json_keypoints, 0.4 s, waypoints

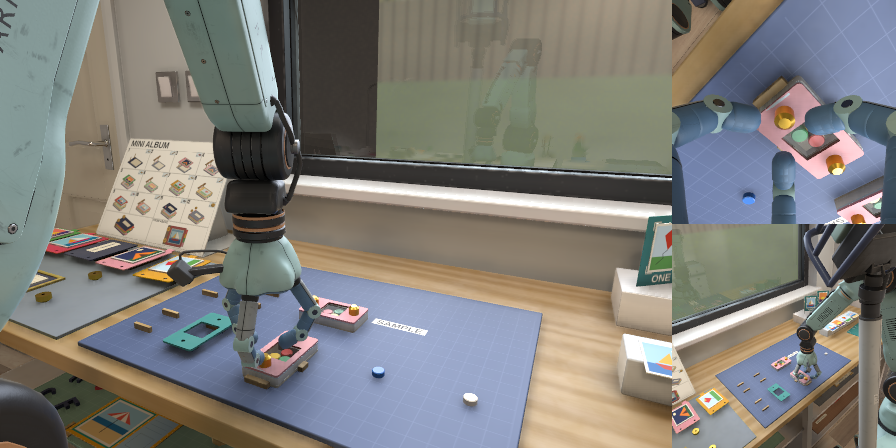R 293 192 45, 0 1 -100, 82 57 1, 35, tips 0 -26 134, 22 12 132, -22 12 132. Base. Camera 6 -218 338, 69 68 -26, 70 -71 0
{"arm": {"points": [292.7, 191.3, 165.2, 270.3, 176.7, 45.0, 315.6, 207.7, 45.3], "thumb": [0.0, -26.3, 133.6], "index": [21.6, 12.1, 132.2], "middle": [-22.0, 12.4, 132.1]}, "base": [0.0, 0.0, 0.000]}

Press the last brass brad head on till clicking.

{"arm": {"points": [275.3, 193.6, 215.2, 250.2, 176.3, 95.3, 300.0, 210.4, 95.1], "thumb": [0.0, -27.7, 134.0], "index": [24.1, 13.6, 132.5], "middle": [-24.6, 14.0, 132.3]}, "base": [-0.8, -0.1, 0.000]}
